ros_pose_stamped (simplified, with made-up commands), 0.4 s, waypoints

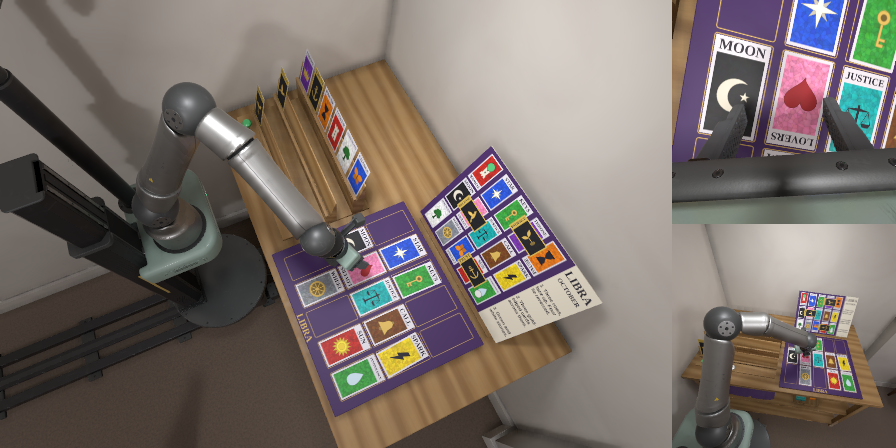R 473 -326 885, 41 -5 -91, 27 -95 17, 72. Camera 301 -595 1860, 16 35 -92, 91 -41 0
pose: {position: {x: 0.4734, y: -0.3263, z: 0.8847}, orientation: {x: 0.965, y: 0.154, z: 0.205, w: 0.057}}
gripper: {position: 0.0718}

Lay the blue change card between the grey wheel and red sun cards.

pose: {position: {x: 0.4817, y: -0.2993, z: 0.9056}, orientation: {x: 0.904, y: 0.359, z: 0.189, w: 0.135}}
